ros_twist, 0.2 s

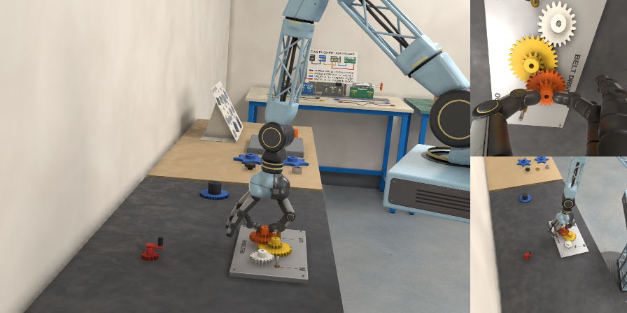R 540 16 919, 6 3 -100, 87 49 6, 18, tips 0 -25 157, 30 95 176, 0 16 159, -30 95 176. Base. Camera -71 1460 1521, 43 -87 -24, -89 -46 6

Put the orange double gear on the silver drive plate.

twist: {linear: {x: 0.000, y: 0.000, z: 0.000}, angular: {x: 0.00, y: 0.00, z: 0.00}}
gripper: {position: 0.003}
thumb: {thumb_x: 0.000, thumb_y: -0.014, thumb_z: 0.006}
index: {index_x: 0.000, index_y: 0.000, index_z: 0.000}
middle: {middle_x: 0.000, middle_y: 0.023, middle_z: 0.015}
ring: {ring_x: 0.000, ring_y: 0.000, ring_z: 0.000}
cmd_vel: {linear: {x: 0.000, y: 0.000}, angular: {z: 0.00}}
